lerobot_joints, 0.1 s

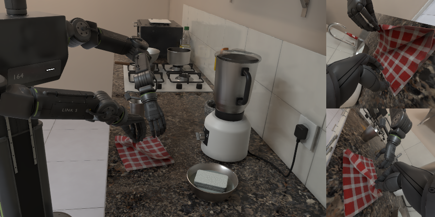R joints 82 17 -104 92 95 -26 -36, 473 122 88, 22 21 -95, -17 97 17, 0, tips 12 35 105, 19 43 106, 4 40 106, -11 38 102, -23 40 91. L joints 23 74 -48 125 44 -45 13, 438 266 43, 14 16 -98, -77 64 -1, 33, tips 13 -17 104, 18 -62 105, 3 -62 105, -11 -62 102, -23 -64 92. Torso joints 823. Camera 1042 -517 569, -54 74 -40, 80 60 5
{"right_j1.pos": 82.4, "right_j2.pos": 17.1, "right_j3.pos": -103.7, "right_j4.pos": 91.9, "right_j5.pos": 95.0, "right_j6.pos": -26.1, "right_j7.pos": -36.4, "right_grip.pos": 0, "right_thumb_x.pos": 12.3, "right_thumb_y.pos": 35.0, "right_thumb_z.pos": 105.4, "right_index_x.pos": 18.8, "right_index_y.pos": 42.8, "right_index_z.pos": 105.8, "right_middle_x.pos": 3.5, "right_middle_y.pos": 39.8, "right_middle_z.pos": 106.0, "right_ring_x.pos": -10.9, "right_ring_y.pos": 38.3, "right_ring_z.pos": 102.4, "right_little_x.pos": -23.2, "right_little_y.pos": 39.9, "right_little_z.pos": 91.3, "left_j1.pos": 23.4, "left_j2.pos": 73.5, "left_j3.pos": -48.0, "left_j4.pos": 124.7, "left_j5.pos": 43.6, "left_j6.pos": -45.3, "left_j7.pos": 13.2, "left_grip.pos": 41, "left_thumb_x.pos": 12.8, "left_thumb_y.pos": -16.6, "left_thumb_z.pos": 104.3, "left_index_x.pos": 17.8, "left_index_y.pos": -62.1, "left_index_z.pos": 105.2, "left_middle_x.pos": 3.4, "left_middle_y.pos": -61.8, "left_middle_z.pos": 105.3, "left_ring_x.pos": -11.0, "left_ring_y.pos": -62.2, "left_ring_z.pos": 101.7, "left_little_x.pos": -23.0, "left_little_y.pos": -63.6, "left_little_z.pos": 92.0, "t1.pos": 823.0}

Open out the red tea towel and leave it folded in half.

{"right_j1.pos": 82.4, "right_j2.pos": 17.1, "right_j3.pos": -103.8, "right_j4.pos": 91.9, "right_j5.pos": 94.9, "right_j6.pos": -26.1, "right_j7.pos": -36.3, "right_grip.pos": 0, "right_thumb_x.pos": 18.1, "right_thumb_y.pos": 72.3, "right_thumb_z.pos": 83.5, "right_index_x.pos": 14.6, "right_index_y.pos": 20.3, "right_index_z.pos": 93.9, "right_middle_x.pos": 4.3, "right_middle_y.pos": 29.4, "right_middle_z.pos": 99.9, "right_ring_x.pos": -10.9, "right_ring_y.pos": 38.2, "right_ring_z.pos": 102.4, "right_little_x.pos": -23.5, "right_little_y.pos": 40.6, "right_little_z.pos": 91.3, "left_j1.pos": 21.1, "left_j2.pos": 73.2, "left_j3.pos": -47.3, "left_j4.pos": 125.9, "left_j5.pos": 38.0, "left_j6.pos": -47.6, "left_j7.pos": 20.4, "left_grip.pos": 41, "left_thumb_x.pos": 12.8, "left_thumb_y.pos": -16.7, "left_thumb_z.pos": 104.3, "left_index_x.pos": 17.9, "left_index_y.pos": -62.6, "left_index_z.pos": 105.6, "left_middle_x.pos": 3.4, "left_middle_y.pos": -62.0, "left_middle_z.pos": 105.3, "left_ring_x.pos": -10.9, "left_ring_y.pos": -62.2, "left_ring_z.pos": 101.7, "left_little_x.pos": -22.9, "left_little_y.pos": -63.7, "left_little_z.pos": 91.9, "t1.pos": 823.0}
